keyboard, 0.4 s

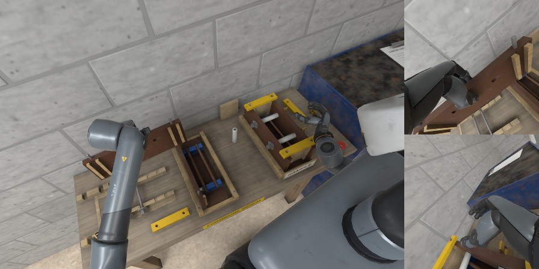R 351 738 605, -54 21 81, 83 1 56, 61, tips 17 8 124, 27 85 125, 6 86 124, -13 40 66. L -283 619 409, 6 100 -2, 33 -4 -94, 11, tips 17 -30 123, 25 -59 124, 6 -58 124, -13 -56 121. Base. Camera 931, -8 82 57, 100 10 0

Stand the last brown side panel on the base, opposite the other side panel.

L> d78 r3 w29 i1 e23 x11
